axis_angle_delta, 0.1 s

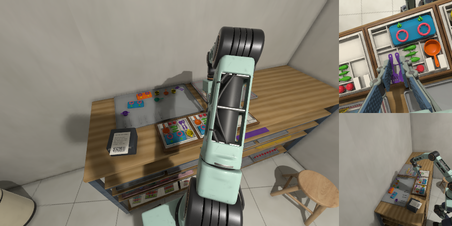R 436 -302 72, -33 1 -95, 4 100 0, 20. Base. Camera -3 108 603, 67 -23 -70, -33 -94 0

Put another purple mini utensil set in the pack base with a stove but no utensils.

position: -0.5 -1.5 -0.5; rotation: -0.05 0.24 0.97 3.3; gripper: 1.8
base: 0.0 0.0 0.0
